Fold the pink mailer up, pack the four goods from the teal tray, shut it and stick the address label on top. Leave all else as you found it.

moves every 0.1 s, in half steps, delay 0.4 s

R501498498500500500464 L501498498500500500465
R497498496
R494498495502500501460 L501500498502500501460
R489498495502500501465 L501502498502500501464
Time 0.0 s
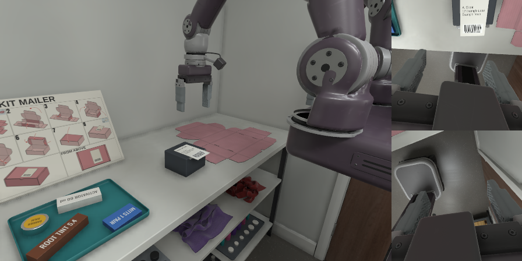C520 R646552501500600500576500564094e642445453 L505543419500600500576500565094e540439380

R487498496502500501464 L502502496502500501464
R475498492 L502504496
R458498486503500504500 L501508498505500504500
R430498480505500504500 L503514499508500506500
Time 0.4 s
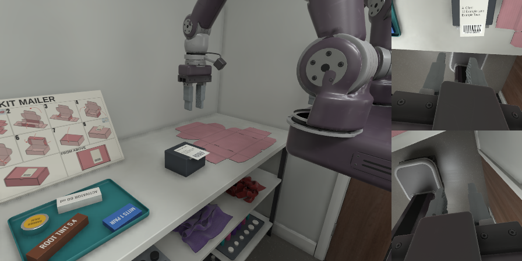C520 R645552501500600501576500564024e642445453 L505543419499600501576500565024e540439380

R402496473506500505500 L507520499511498510500
R386496469507498508500 L507528499513498511500
R382496468507498508500 L509530500514500511500
R384498469507500508500 L507520499512500508500
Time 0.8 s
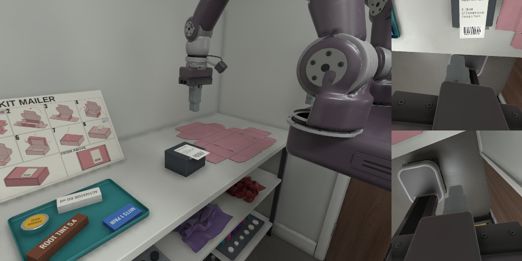C520 R637552499498600502577500564000e640444452 L505545419497600503576500565000e540439380

R383498470508500511500
R381498469506498510500 L501500498
R382498468505498507500
R412498475504498506500
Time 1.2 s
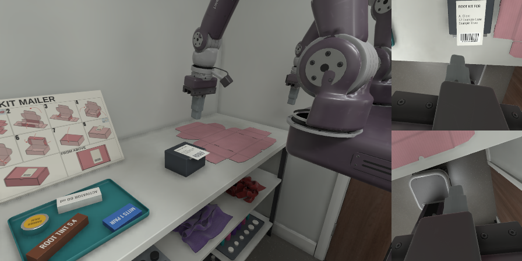C520 R612552493495600508576499565000e630442446 L507551419489599512576500565000e541440380

R462498486
hold
hold
R502498501
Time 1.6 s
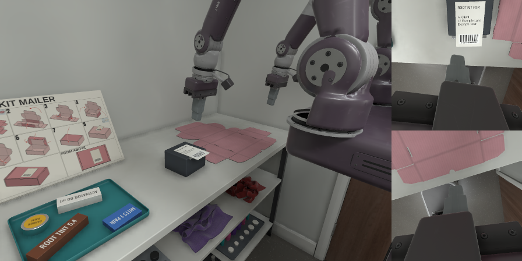C520 R587552487491599513576498565000e620443442 L507552419489598513576500565000e541440380

R500498500
hold
R501496498
hold
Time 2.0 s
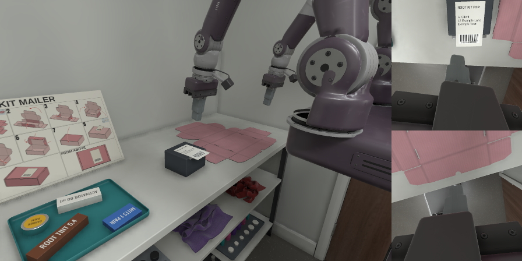C520 R585552486489599513575500566000e618443442 L507552419489598514576499565000e541440380

hold
hold
B500499500
B501492502
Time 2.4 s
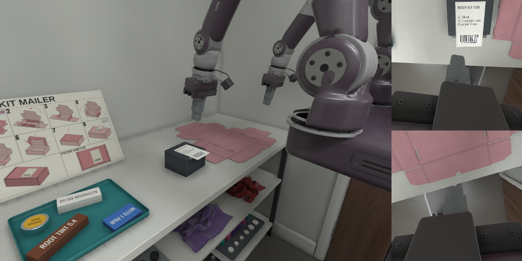C520 R585552486489599513575500566000e618443442 L507552419489598514576499565000e541440380

B502481506
L505498503499500502500 B504469509
L510496507 B506458512
B507448515
B508442517
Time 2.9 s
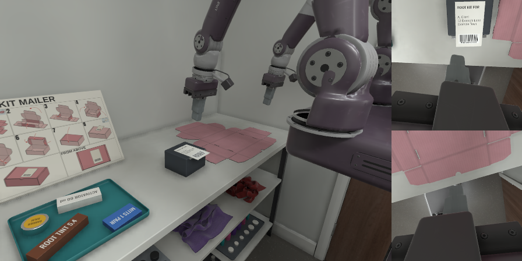C520 R585551487489599513575500566000e619443443 L507552419489598514576499566000e542440381

B508439518
B508438518
B508441517
B508445515
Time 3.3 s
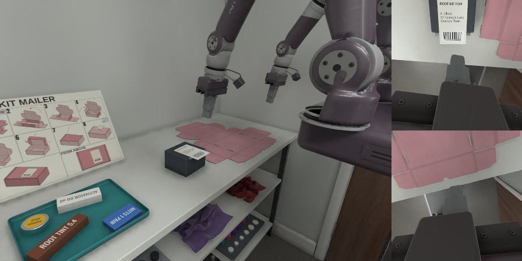C520 R593552499488599513573500569000e628443456 L518552429488598513573500568000e554440392

B506454513
B505463511
B503474508
B502486504
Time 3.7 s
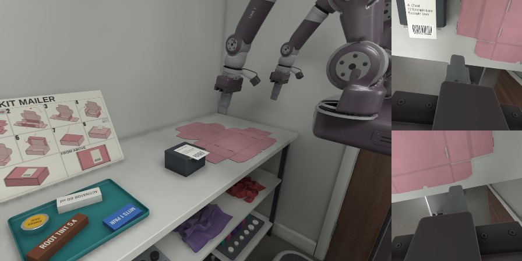C520 R604552519488599512569500572000e641443477 L533552445487598512569500572000e571440409

hold
hold
hold
hold
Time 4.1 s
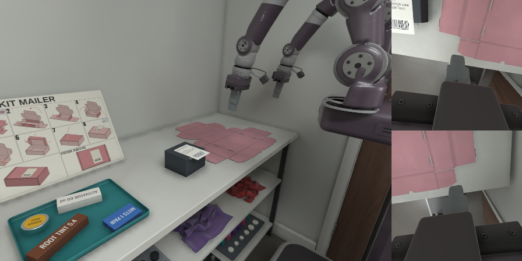C520 R610552532487599511566500575000e648443491 L542552455487598511567500574000e580440420

hold
hold
hold
hold
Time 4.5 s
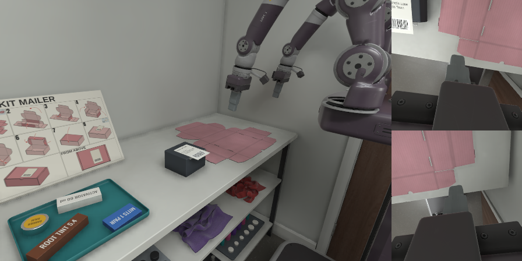C520 R610552532487599512566500575000e649443492 L542552455487598512567500575000e581440421

L501500498
R501506498e500508500 L501506498e500508500
R503520499e500522500 L503520499e500522500
R503534499e500536500 L503532499e500534500
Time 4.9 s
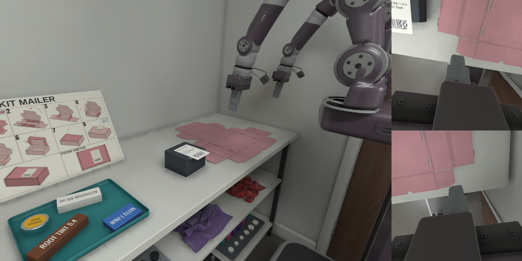C520 R610552532487599511566500575000e649443492 L542552456487598512567500575000e581440421

R501544498e496544503 L501544498e496542503
R501550498e496546505 L501550498e494546504
R501546498e496544505 L501546498e496544503
R503540499e499542502 L501540498e500542500
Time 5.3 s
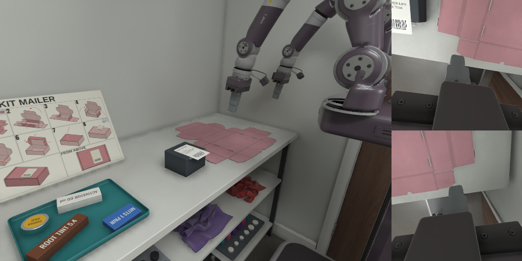C520 R610554532487599511566500575000e649445492 L542554455487598512567500575000e581442421

R503536499e501540498 L501536498e501540498
R501536498e501540498 L503536499e500540500
R501536498e500540500 L503538499e500540500
R501538498e500540500 L501540498e500542500
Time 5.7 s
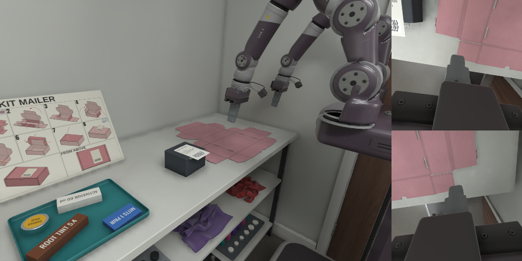C520 R610565532487599511566500575000e648455493 L542565455487598512567500575000e580452422

R501542498e499542502 L500540500e500542500
R501540498e499542502 L500538500e500542500
R503538499e500542500 L501538498e500540500
R503530499e504538497 L503530499e504536497
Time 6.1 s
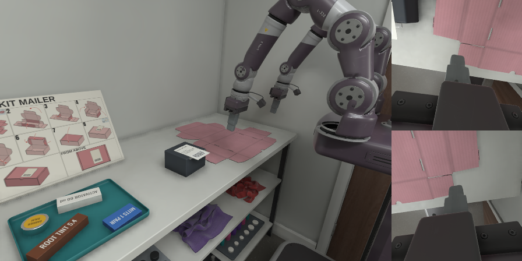C520 R610573532487599511566500575000e648464493 L542574455487598512567500575000e580461422

R501518498e504528495 L503518499e507526495
L501506498
hold
hold
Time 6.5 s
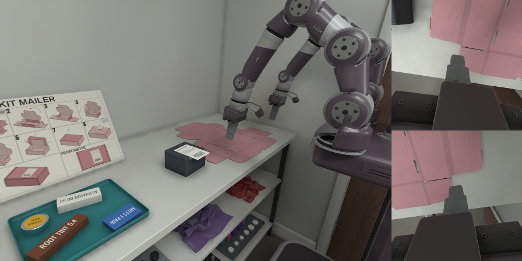C520 R610583532487599511566500575000e648473493 L542583455487598512567500575000e580470421

hold
hold
R507532495 L506532492
R512566488 L511566487
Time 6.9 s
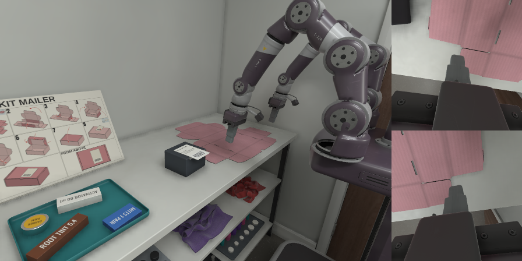C520 R610585532487599512566500575000e649476492 L542585455487598512567500575000e581473421

R512574488500502500500 L511574487500502500500
R512564488 L508564488
R509552491 L507550490
R507540495 L505538494
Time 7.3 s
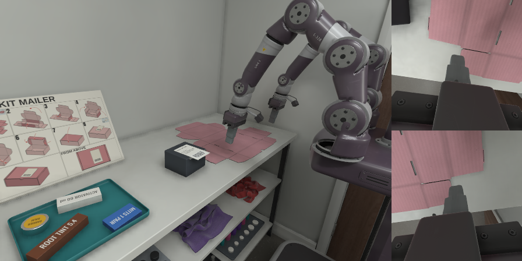C520 R611588531487599511566500575000e648478493 L542588455487598512567500575000e580475422

R504528495 L504528497
R504520497 L504522497
R501514498
hold
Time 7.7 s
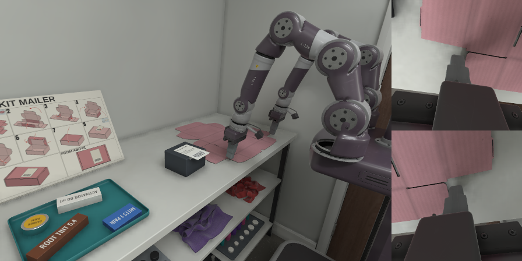C520 R613603529488599511567500574000e643485498 L544603453487599512567500574000e573483427

L503514499
R501514498500502500500
hold
hold
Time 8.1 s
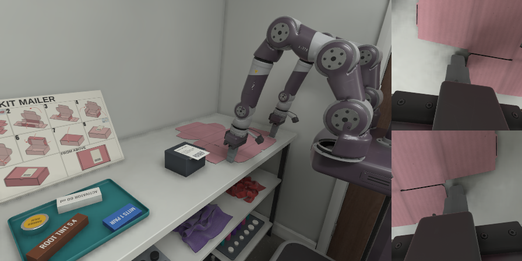C520 R613606529487598512567500574000e641488500 L544606452487598512567500574000e571485428

R500510496 L504510500
R499506493 L508506502
R497502488 L512504503
R494500486 L515502505
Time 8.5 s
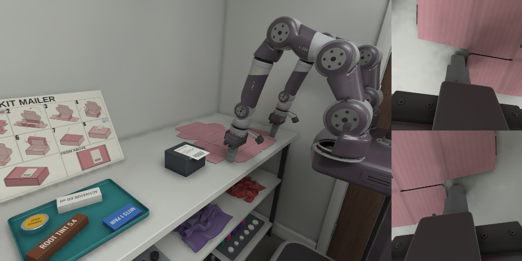C520 R613606529487598512568500574000e641488500 L544606452487598512567500574000e571485428

R492500485 L516502508
R493500488 L514502511
R501500503 L501498503500500500510
L499498502500500500505
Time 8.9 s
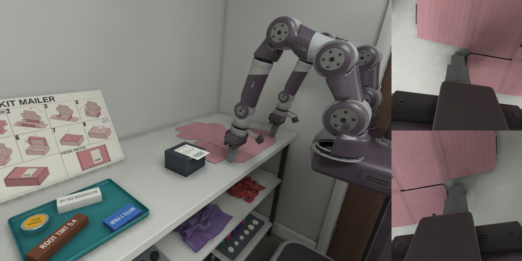C520 R613606529488598512568499574000e641487499 L544606453487598512567500574000e572485428

hold
hold
hold
R498500495 L506500505
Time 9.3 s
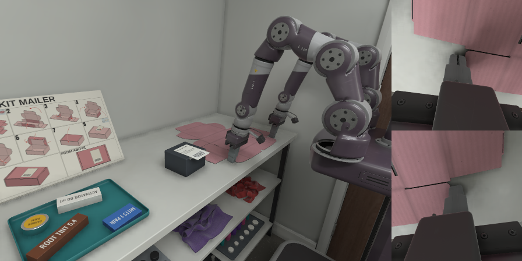C520 R612606527488598512568499574000e641487498 L545606453487598511568501574009e572485429

R497500492 L508500511
L507500508503502499500
hold
R497494492 L506494505
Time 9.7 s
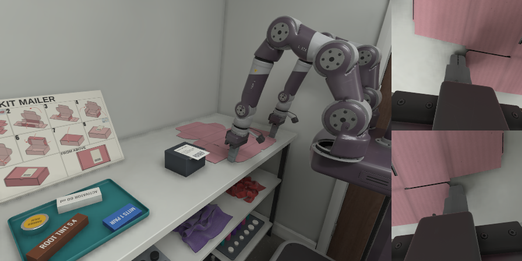C520 R612606528487598512568500574000e641487499 L545606453487598511568500574000e572485429

R497488492 L506488505
R495482493 L507482508
R494480490 L509480509
R492480489 L509480509
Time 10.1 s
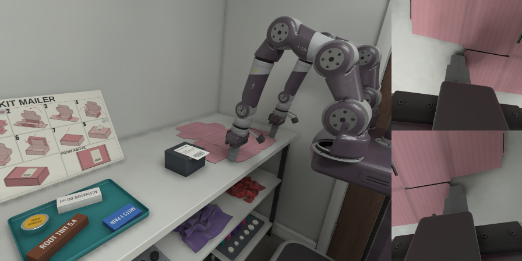C520 R612606527488598513568499574000e641487498 L546606454487598512568500573000e572485429

R492480489 L511480510
R490482489 L512480512
R489482486 L514480513
R485482484 L515482516
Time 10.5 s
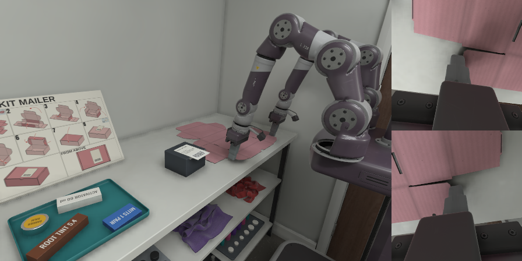C520 R612603527488598513568499574000e642485497 L546603454487598512568500573000e574483428

R487484485 L515484514
R501498498492500507500 L500498500505500494500
R517514515488498512500 L486514482512502488500
R521528521484496515500 L481528480516504485500
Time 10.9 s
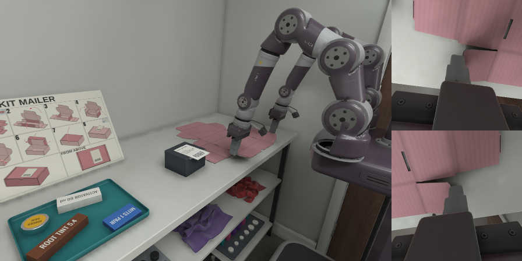C520 R611598526488598513568499574000e643482494 L547598455487598512568500573000e577479427

R515534519486496515500 L485534486518504486500
R506534505490498511500 L495534496513502491500
R496526494495498506500 L505524504509500495500
R491510487 L513508511
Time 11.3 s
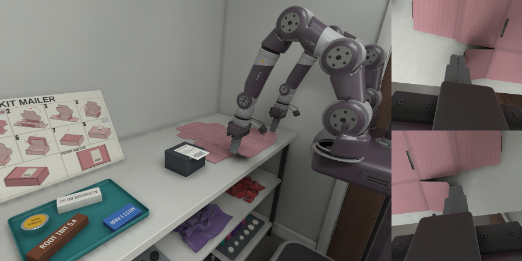C520 R612598526484598508567505574000e646482495 L547598455491598515569495573000e576480424

R488494483498500504500 L516494512503502499500
R488478483495500506500 L516480512504502495500
R486470482493498505500 L517470515506502492500
R482466478494498504500 L520466519505502494500
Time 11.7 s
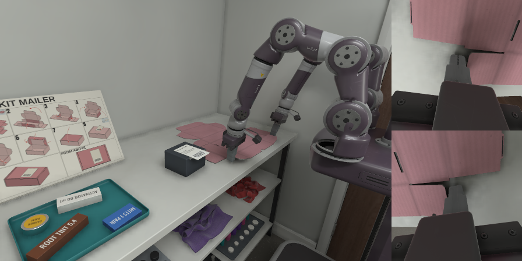C520 R613605528476597499565517575000e648489500 L545605454499597525569483571000e572488421

R478466472 L524466523
R474470467501498498500 L531470528497502501500
R470472466504500495500 L533472534493500505500
R464476460507502495500 L537476538492500507500
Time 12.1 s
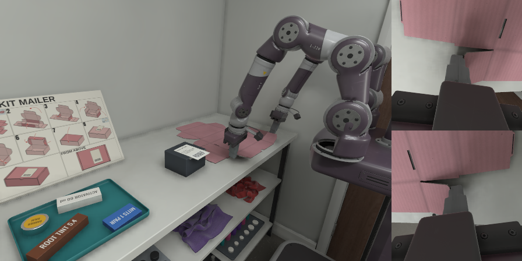C520 R611601525473596497564520574000e649487498 L547601456501596528568479570000e574485420

R460484454508502493500 L542486542492500507500
R457500451505500494500 L544500546496498505500
R456516452504500497500 L545514549496498503500
R463530458 L538530541
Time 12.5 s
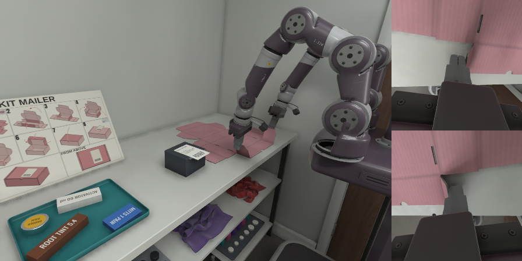C520 R605594519474597498564519574000e648482492 L553594462500597526569481570000e580479422

R471538464 L533538534
R481538475 L523538522
R489532486 L514530513
R496518494 L506516505
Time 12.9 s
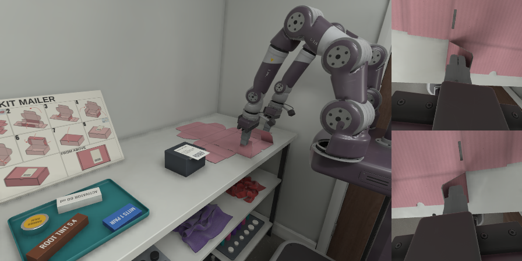C520 R596594509479598503566512574000e639480487 L563594472495598521569488572000e585478431

R501502498500500500500 L503502499
R504482502 L498482495
R506466505 L495466491
R510456507 L494456490
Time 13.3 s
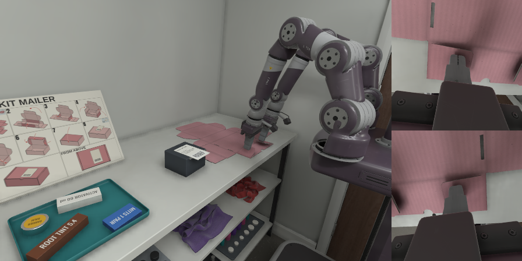C520 R591603504479598503566512574000e632486486 L568603478496598521569488572000e585484439

R512448508 L492448489
R510440511 L488440488
R512438512 L489440486
R510460507 L494462490
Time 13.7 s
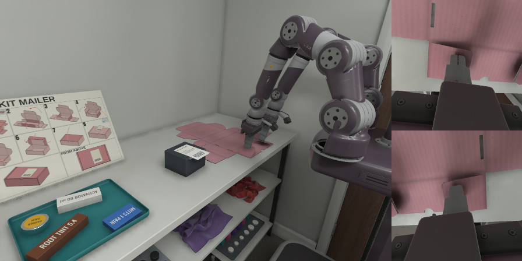C520 R591600504479598503566512574000e634483486 L567600477496598521569488572000e586482437

L498486495
hold
hold
hold
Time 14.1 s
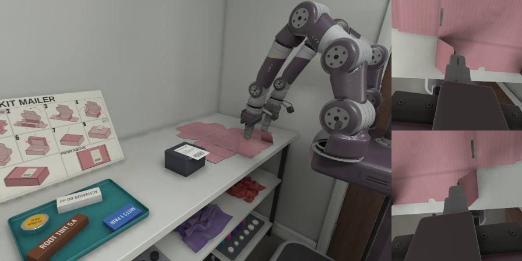C520 R593587507479598503566512574000e642476484 L565587475496598521569487571000e589474429

hold
L503498499
R501498498 L503496499
hold
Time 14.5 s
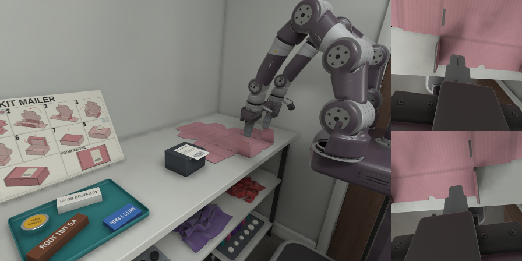C520 R594586507479598503566512574000e643475483 L564586474496598521569488572000e589473428

hold
hold
R490496535504500495500 L463498507496500505500
R477494571508502493500 L427496518491498509500
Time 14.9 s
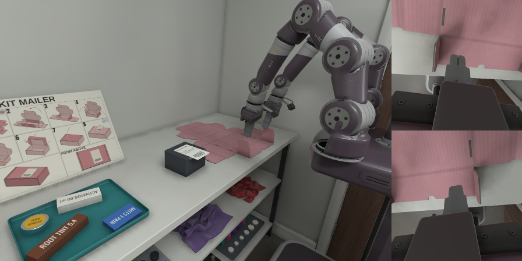C520 R594586507479598503566512574000e643475483 L565585474496598521569488572000e589473428

R472496586509504491500 L412496522491498509500
R473498587511502492500 L410496521491498509500
R475502588510502494500 L411502519494498508500
R476510591506502496500 L408508520497498507500
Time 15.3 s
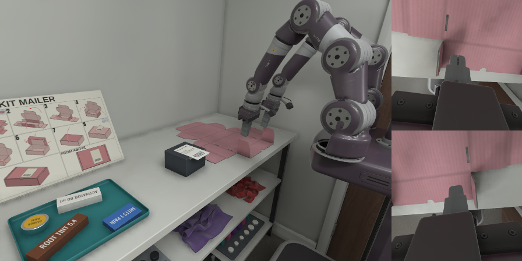C520 R592585512481598505566509574000e642475485 L559585475494598519569491572000e588473429

R472518595 L403516522
R470524599 L398524522
R473530598 L401528521
R475532588 L409530518
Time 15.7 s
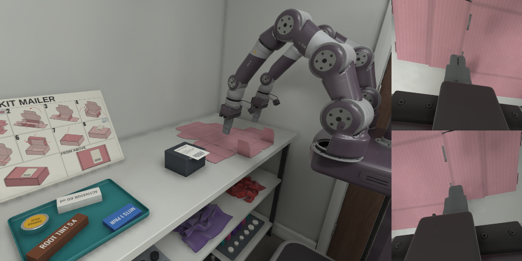C520 R586585532487599511568501574000e635481493 L539586480489598513568498573000e579479434

R481534571 L427532514
R486536553 L446536510
R493542528 L471544506
R499546506 L492546503
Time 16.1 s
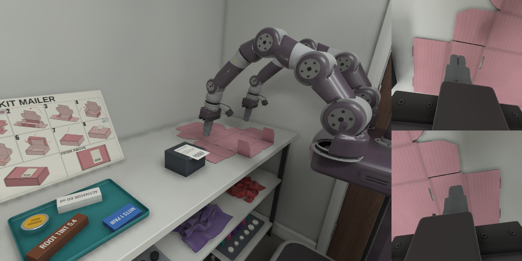C520 R579591553488599511568500574000e629493506 L517591485488599512568499573000e566491439

R501538498 L503536499
R501526498 L503524499
R503516499 L503516499
R503512499 L501512498500500500500
